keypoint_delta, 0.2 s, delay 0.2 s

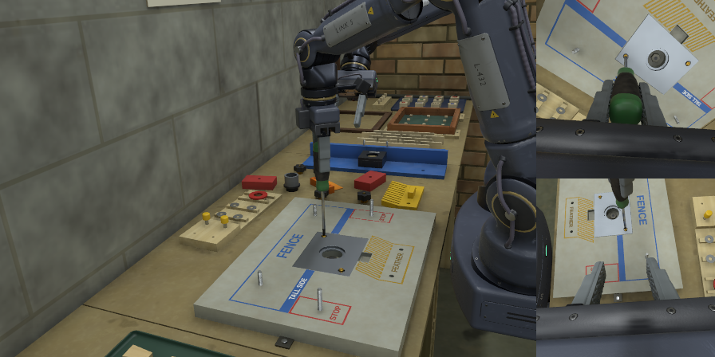R 156 271 1062, -27 74 -62, -91 1 41, 48. L 88 314 906, 1 100 0, 15 0 -99, 29. Base. Camera 503, -2 35 94, 100 6 0

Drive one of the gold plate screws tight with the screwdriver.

R500500500500500500500500500 L501504499507500537490500466 B500500500
